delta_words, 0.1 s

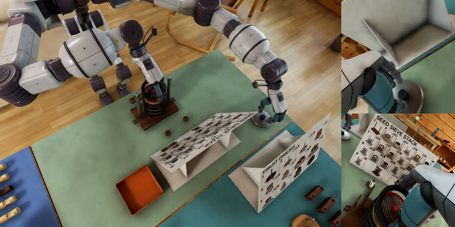R -39 724 504, 0 100 0, 55 0 -84, 104, tips 21 -3 154, 34 123 156, 9 120 154. L 535 875 460, -1 100 0, -58 0 82, 42, tips 21 -27 153, 34 -89 155, 9 -89 155. Base. Camera 937, 4 89 46, 100 -5 0

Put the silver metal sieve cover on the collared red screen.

R left 1 down 12 close 15t500514502i500496501m500491500 L down 14 near 1 tipaway 0 open 1t500501500i500500500m500499500
